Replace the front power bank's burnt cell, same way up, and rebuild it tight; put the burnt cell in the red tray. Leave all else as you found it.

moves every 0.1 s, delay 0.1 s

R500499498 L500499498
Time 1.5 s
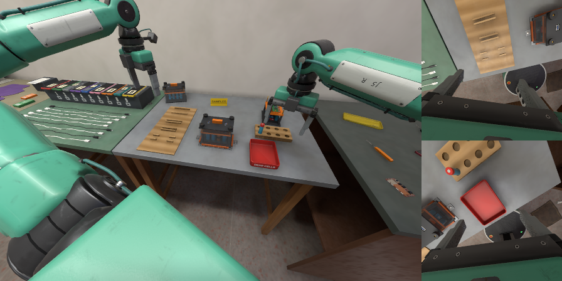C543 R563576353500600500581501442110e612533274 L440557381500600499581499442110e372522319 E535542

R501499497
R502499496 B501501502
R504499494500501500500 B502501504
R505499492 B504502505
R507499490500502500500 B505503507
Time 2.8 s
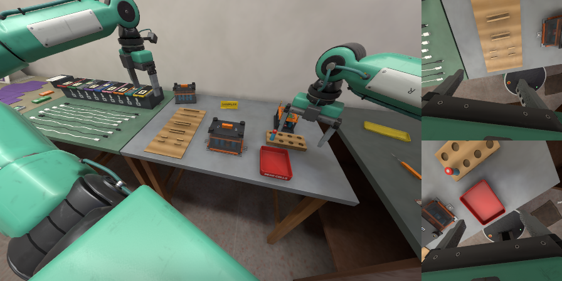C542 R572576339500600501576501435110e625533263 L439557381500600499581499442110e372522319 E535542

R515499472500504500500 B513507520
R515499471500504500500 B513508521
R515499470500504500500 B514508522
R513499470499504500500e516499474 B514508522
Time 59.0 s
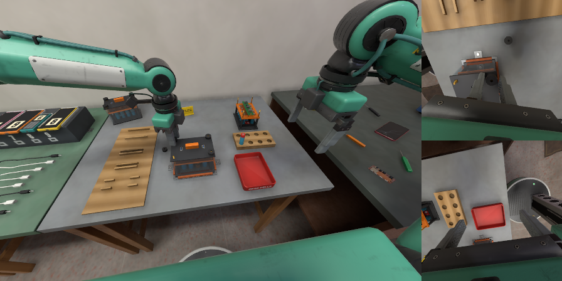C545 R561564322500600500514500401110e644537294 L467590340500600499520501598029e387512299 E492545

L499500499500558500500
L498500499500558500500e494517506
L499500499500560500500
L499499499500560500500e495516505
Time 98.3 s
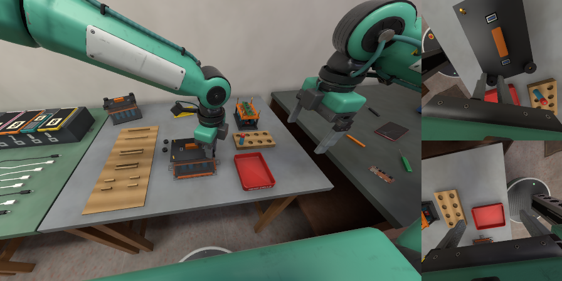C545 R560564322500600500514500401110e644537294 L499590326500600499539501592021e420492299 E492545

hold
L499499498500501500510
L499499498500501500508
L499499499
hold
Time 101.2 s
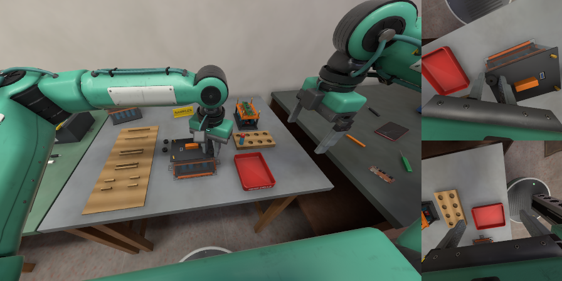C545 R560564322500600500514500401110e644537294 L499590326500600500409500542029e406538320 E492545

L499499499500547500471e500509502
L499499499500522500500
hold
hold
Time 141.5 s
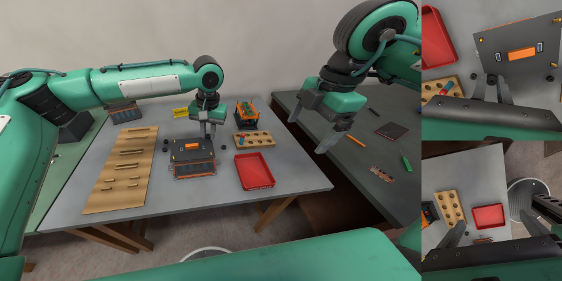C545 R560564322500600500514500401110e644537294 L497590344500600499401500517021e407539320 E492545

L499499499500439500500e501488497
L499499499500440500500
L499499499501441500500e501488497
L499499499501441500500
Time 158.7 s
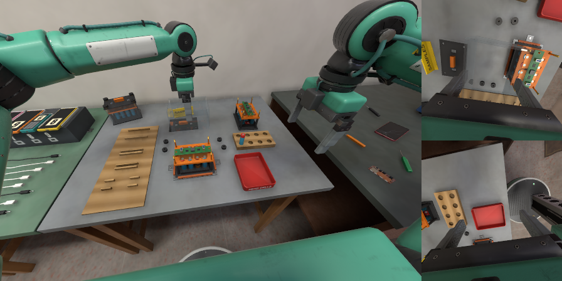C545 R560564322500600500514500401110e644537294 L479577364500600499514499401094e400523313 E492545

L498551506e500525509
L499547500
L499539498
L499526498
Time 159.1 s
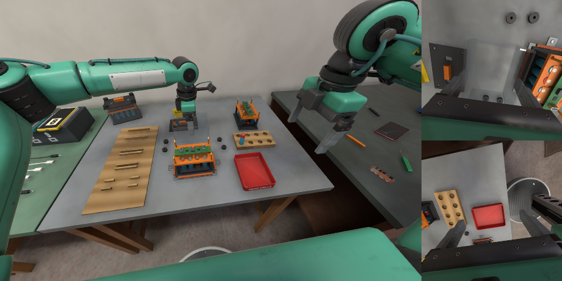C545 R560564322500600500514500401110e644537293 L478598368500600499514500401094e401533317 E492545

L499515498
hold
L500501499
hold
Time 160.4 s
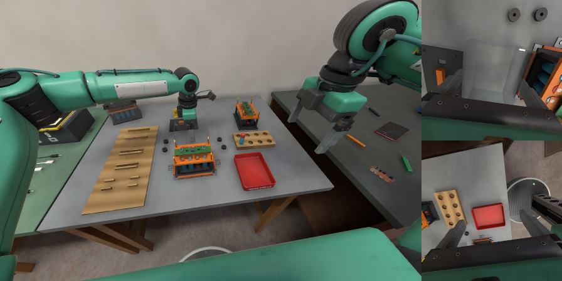C545 R561564322500600500514500401110e644537293 L478603368500600499514499401110e400537318 E492545

L500457494e502477494
L502459484e499479493
L503467473e495483492
L504480461e491486491
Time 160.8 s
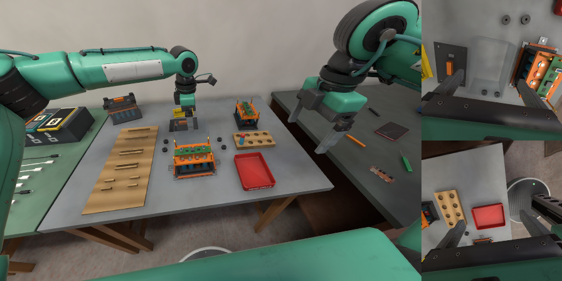C545 R560564322500600500514500401110e644537293 L479587365500600500514500401110e400529315 E492545

L506490453500500500494e489490491
L506496449e490492492
L507499451e492493493
L505504459e494497496
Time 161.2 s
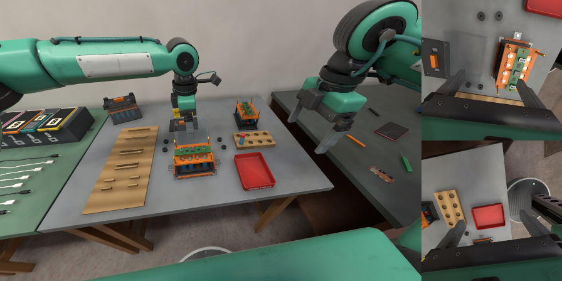C545 R561564322500600500514500401110e644537294 L481582346499600500514500401104e395523311 E492545

L504509470499501499500e496500498
L502514483e498507502
L500516493e500509504
L499510498
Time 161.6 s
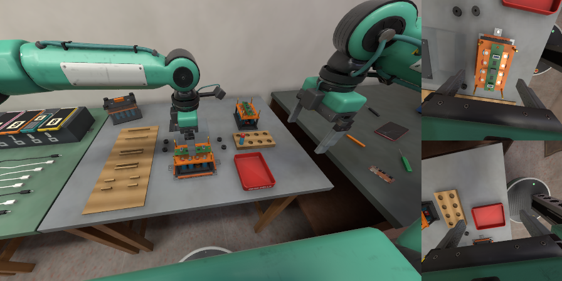C545 R560564322500600500514500401110e644537294 L483585333500600500514500401104e393523310 E492545

L499503499
hold
hold
L500505499
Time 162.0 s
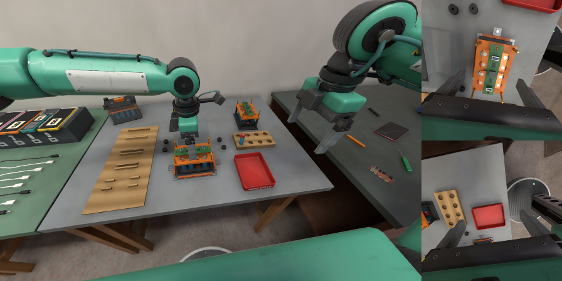C545 R561564322500600500514500401110e644537294 L483588333500600499514499401104e393524310 E492545

L500512498
L499518498
L499520499
L499517499
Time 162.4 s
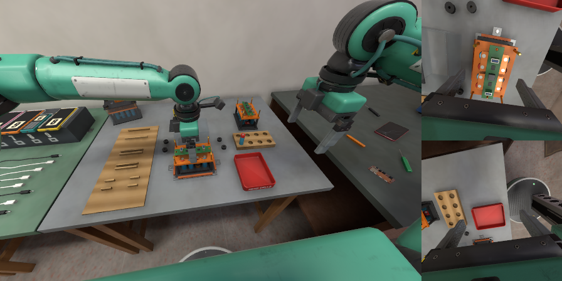C545 R561564322500600500514500401110e644537294 L483593333500600499513499401104e393527311 E492545

L499513499
L499507499
L500502499
hold
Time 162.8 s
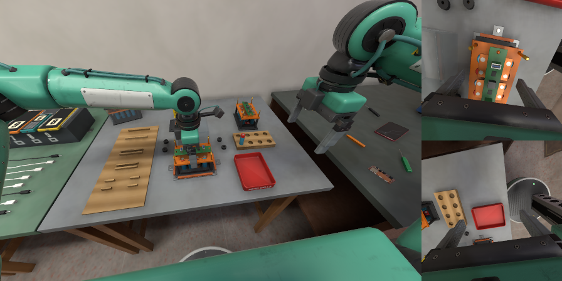C545 R561564322500600500514500401110e644537294 L483599333500600499514499401104e393530312 E492545

hold
L499499499500500500474
hold
hold
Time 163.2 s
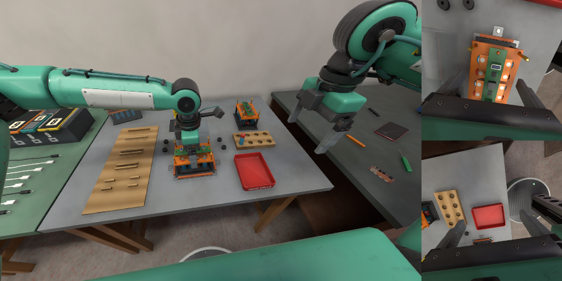C545 R561564322500600500514500401110e644537294 L483599333500600499514499401103e394530313 E492545

hold
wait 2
L499490499501500500490
L499481499e500489496
L499474498e500485494
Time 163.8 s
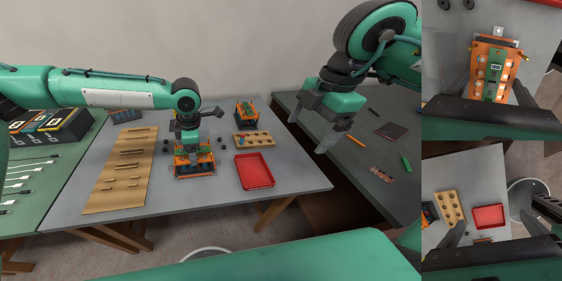C545 R561564322500600500514500401110e644537293 L483598333500600499514499401086e394529312 E492545

L499469498
L499464499
R497499499500500500460 L497462499
R490502499500500498460 L488468497
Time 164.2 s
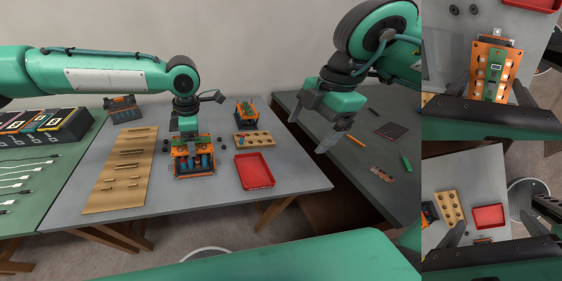C545 R561564322500600500514500401110e644537294 L483587333500600500514500401085e393523309 E492545

R480505500501500496460 L477480496e482493486
R466509502501500493460 L462494495e470501482
R456512502502500490464 L452506493e461511479
R451513503502500489500 L449512492e459515476
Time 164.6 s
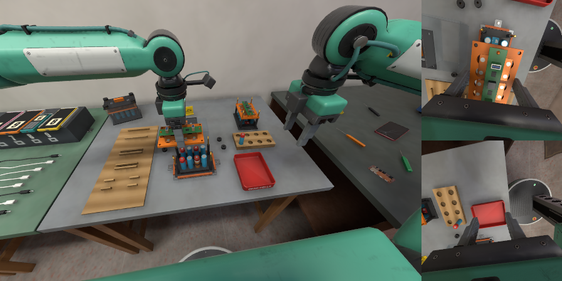C545 R552567322506600501514500401043e636532302 L474576332500600500514500401085e384520303 E492545

R450514502502500490500 L449514492e460516473
R451514502502500490500 L450513492e461517471
R452514502502500490500e433481535 L450513491e463518469
R452514503502500490500e429474524 L450513492e465518467
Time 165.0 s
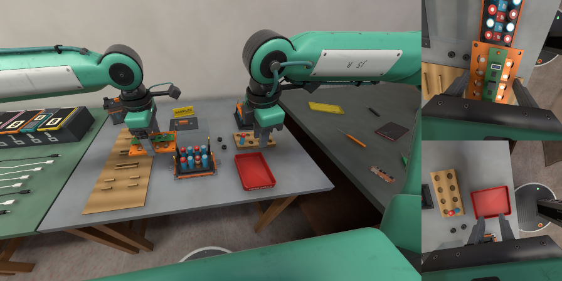C545 R531573324522597503514500401028e612521321 L452582329501600500514500401085e367527291 E492545

R452513503502500490500e427476518 L450514492e468519465
R452512502502500490500e427488516 L451515492500499501500e471520465
R452514502502500490500e426489510 L455517493e475520467
R454514503502500490500e426487502 L467525495e482519476
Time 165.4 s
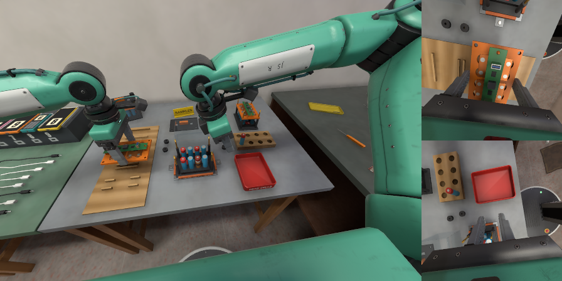C545 R510579326538592505514500401028e580512331 L431589326500600500514500401085e353535275 E492545

R456512503502500491500e432493499 L480532496e489518486
R467509502501499493500e447495495 L492530498e495514495
R480506501501499496500e464492491 L499521499
R491502500e481493493 L502510499
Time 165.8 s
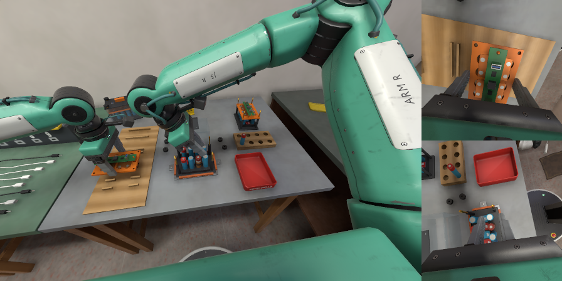C545 R492585327551586507514500401028e552508330 L421602324500600499514499401085e348543267 E492545

R498500499500500500500
hold
hold
hold
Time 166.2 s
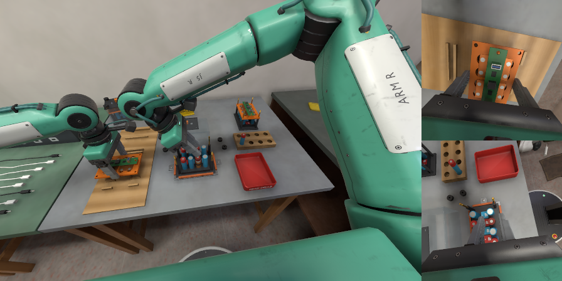C545 R489586327552585507514500401028e547506328 L420605324500600500514500401085e347544268 E492545

R501499499
R502499499 L503498499
R503499500
R503499500 L503498500
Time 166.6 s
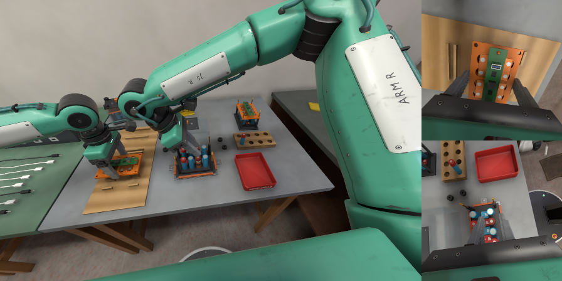C545 R489586327552585507514500401028e547506328 L421605324500600500514500401085e347544268 E492545

hold
hold
hold
R499507501
R498515502501500501500
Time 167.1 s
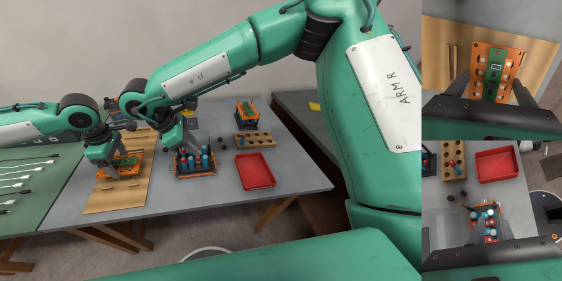C545 R489586327552585507514500401028e547506328 L421605324500600500514500401085e347544268 E492545

R498521502
R500523500
R501521499
R501517499
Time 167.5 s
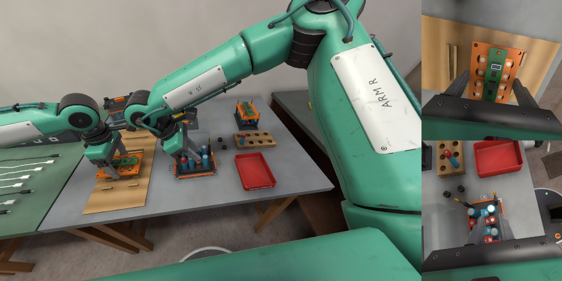C545 R488594328551585508514501401028e545511331 L421605324500600500514500401085e347544268 E492545

R501509499
hold
hold
R501499499500500500482
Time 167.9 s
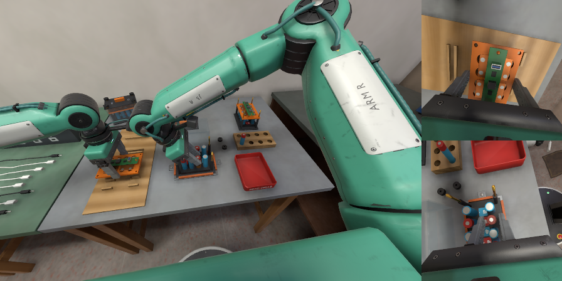C545 R488599328551585508514501401028e544513332 L421605324500600500514500401085e347544268 E492545

hold
hold
hold
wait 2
R501490499
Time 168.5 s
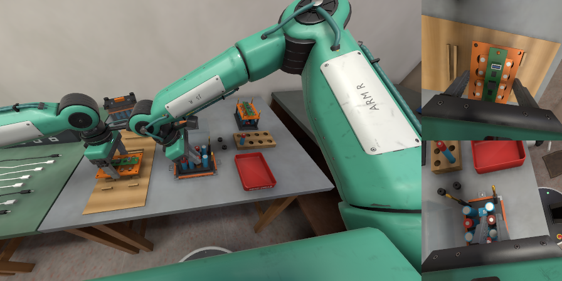C545 R488599328552585508514501401017e544513332 L421605324500600500514500401085e347544268 E492545

R501478499
R501464499e508482491
R502454499e510477488
R502448499500500501500e511475485
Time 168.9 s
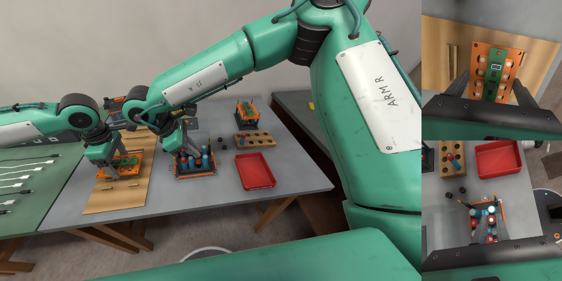C545 R488590328551585508514501401017e546509330 L421605324500600500514500401085e347544268 E492545

R504448499499500502500e512467477
R512459499499501507500e527472481
R521473498498500514500e548487492
R532491498497500522500e573506503
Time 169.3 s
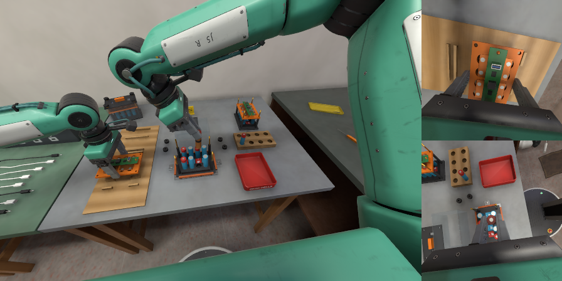C545 R490570328547588507514501401017e554496322 L421604324500600500514500401085e348543268 E492545

R539507497496500527500e591526508
R542514497495500530500
R541514496495500531500
R540513495495500530500
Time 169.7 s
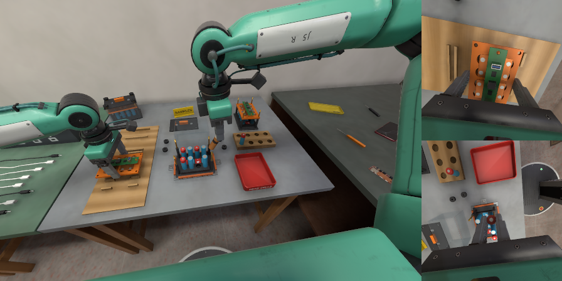C545 R507571327504600501514501401017e591504322 L421605324500600500514500401085e347544268 E492545

R541512495495500530500
R541512496495500530500e586563453
R541511497496501530500
R540513497496501529500
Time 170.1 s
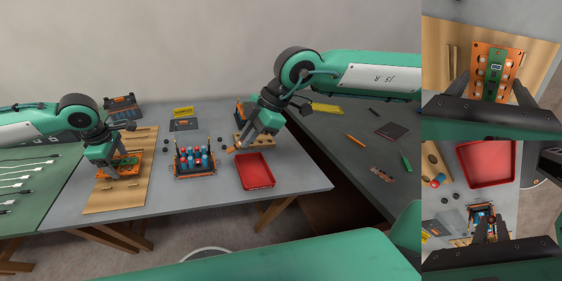C545 R524577326460591495514500401017e632529308 L421604324500600500514500401085e347544268 E492545

R538519497496500527500
R531529498496500522500
R518539498498500514500
R508541499499500506500
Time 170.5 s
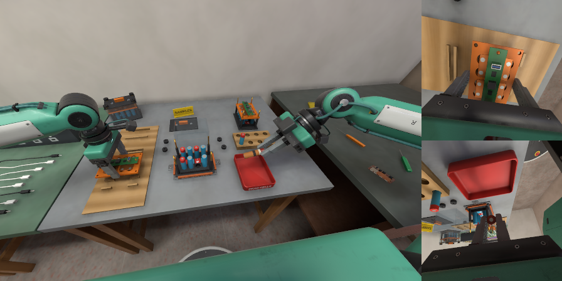C545 R538585326431572491514500401017e653554280 L420604324500600500514500401085e346544268 E492545

R502532499
R500519499
R500507499
R500501499
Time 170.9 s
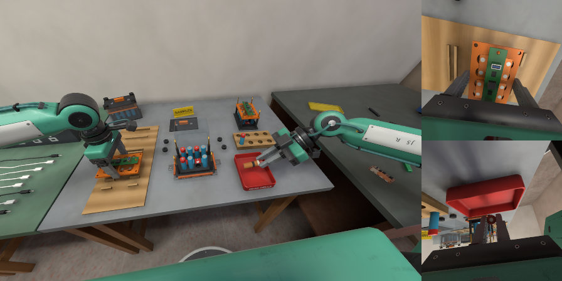C545 R540600325427568490514500401017e655558276 L421604324500600500514500401085e347544268 E492545

hold
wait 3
R499499499
hold
hold
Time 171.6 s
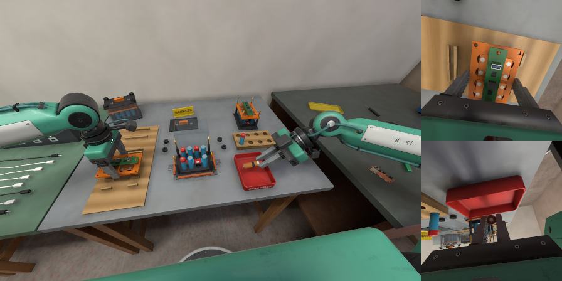C545 R540600326428568490514500401017e655558276 L421604324500600500514500401085e347544268 E492545

R500499499500500501500
hold
R500500499
R501506500
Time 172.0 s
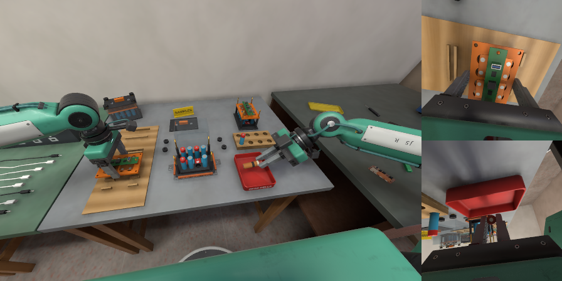C545 R540600326427568490514500401017e655558276 L421604324500600500514500401085e347544268 E492545

R502514502
R502520502
R501522500
R500517498
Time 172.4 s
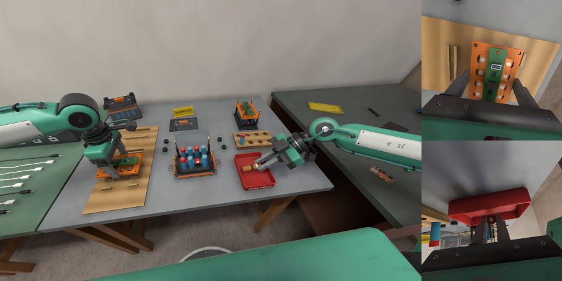C545 R541607327427568490514500401017e655559277 L421604324500600500514500401085e347544268 E492545

R500511499
R500506499
hold
hold
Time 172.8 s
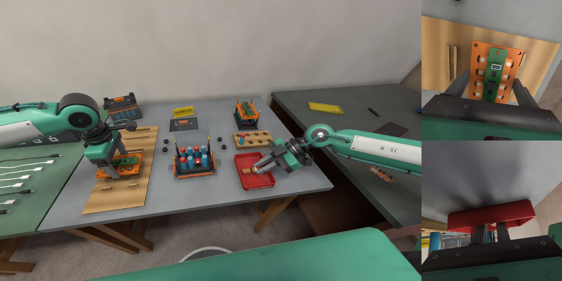C545 R541612326427567490514500401017e655560277 L421604325500600500514500401085e347544268 E492545

hold
R500500499501500499513
hold
hold
hold
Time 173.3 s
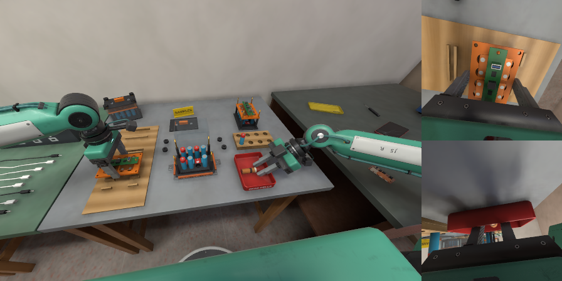C545 R541612326427568491514501401030e655560277 L421604324500600500514500401085e347544268 E492545

R500494499
R500485499e499494502 Le500501501
R498477504500500497500
R496473512501500490500
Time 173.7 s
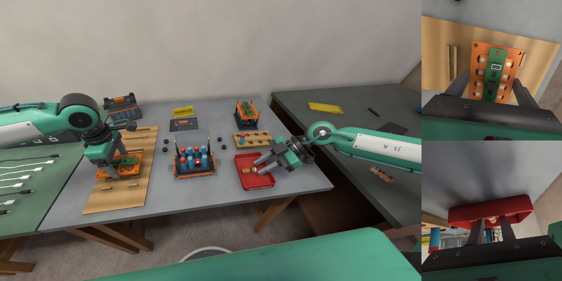C545 R541608327427568491513501401030e655559277 L421605324500600500514500401085e346544268 E492545

R493475524503499481500
R489480536504499473500
R487482544505500467497e453455571
R487483545505501466497
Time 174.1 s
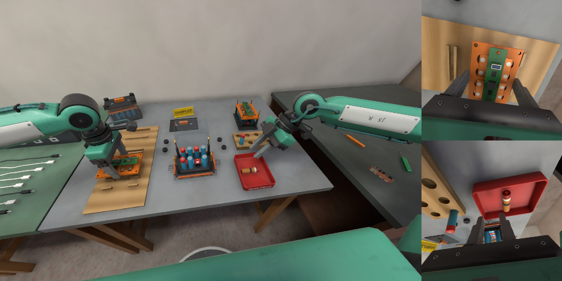C545 R537598339452588493515500401030e647551294 L420605325500600500514500401085e346544268 E492545

R489483541505501468500
R492486533505500474500
R495492523504500482500
R498503511502500490500
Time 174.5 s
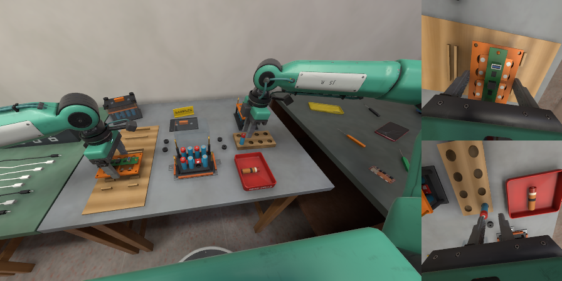C545 R533591355493600500514501401027e624532317 L421604324500600500514500401085e347544268 E492545

R500508504
R501505501500500499500
R501501499
hold
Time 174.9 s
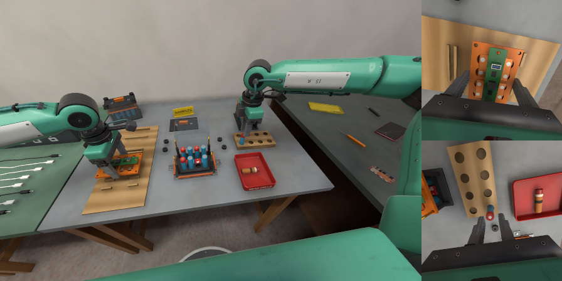C545 R533594358500600500514500401027e618530321 L421604324500600500514500401085e347544268 E492545

L500499499
hold
hold
R501499499
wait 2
R499507501e496500503
R498515502
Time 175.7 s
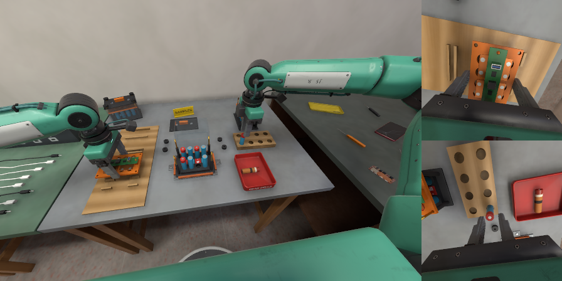C545 R533594358499600500514500401027e618530321 L421604324500600500514500401085e347544268 E492545

R499518502
R500516500
R501509499
hold
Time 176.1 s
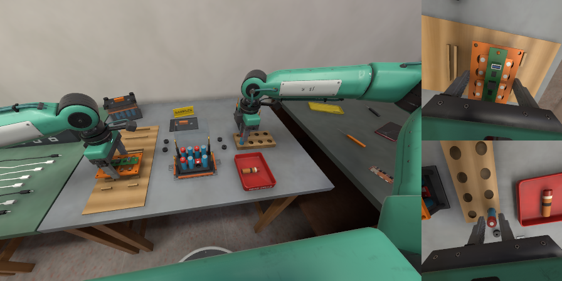C545 R532601358500600500514500401027e617532323 L421605324500600500514500401085e347544268 E492545

R500499499
R500499499500499500483
hold
hold
hold
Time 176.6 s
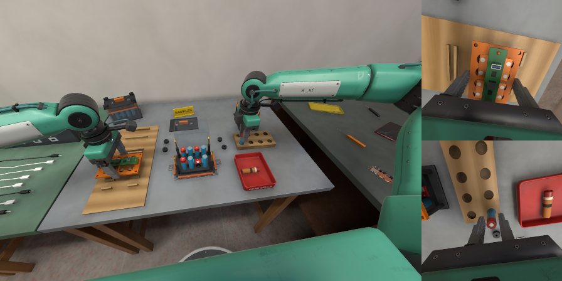C545 R532602359500600500514500401027e617533323 L421605324500600500514500401085e347544268 E492545

hold
hold
hold
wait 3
R500489499
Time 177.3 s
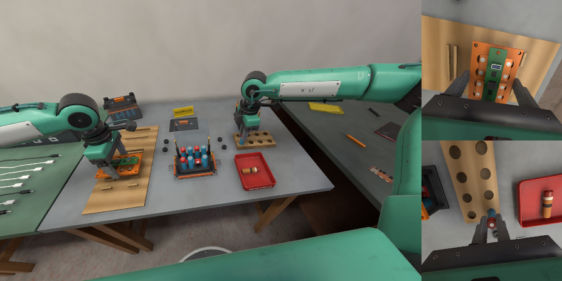C545 R532602359500600500514500401017e617533323 L421604324500600500514500401085e347544268 E492545

R497479497
R488471490
R478468483e484480503
R470466479
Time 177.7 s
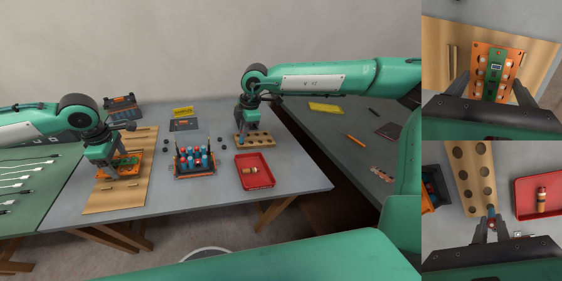C545 R531596358499600500514500401017e616530322 L421604324500600500514500401085e347544268 E492545

R466466476
R465467475500501500500
R465467475
R466467476e470476503
